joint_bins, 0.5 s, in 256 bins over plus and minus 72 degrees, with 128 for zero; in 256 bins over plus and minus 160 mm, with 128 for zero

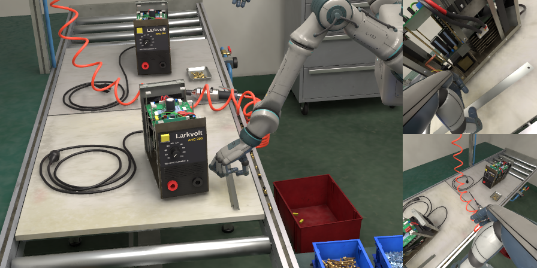R joints 146 33 66 87 86 101 -100, 547 -72 1252, 11 58 -81, 59 -69 -41, 93, tips 15 -10 122, 21 103 119, 4 105 123, -13 105 119, -28 101 98. L joints 133 11 -9 106 -12 12 3, 567 316 824, -2 -1 -100, -98 -20 2, 16, tips 17 -23 104, 17 -73 105, 6 -36 87, -8 -32 78, -18 -32 71. Torso joints 786. Camera 387 2004 1802, 14 -89 -44, -99 -13 -4

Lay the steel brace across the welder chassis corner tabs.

128 128 128 128 128 128 128 255 128 128 128 128 128 128 128 128 128 128 128 128 128 128 128 119 127 129 125 127 136 127 45 128 128 128 128 128 128 128 128 128 128 128 128 128 128 128 128
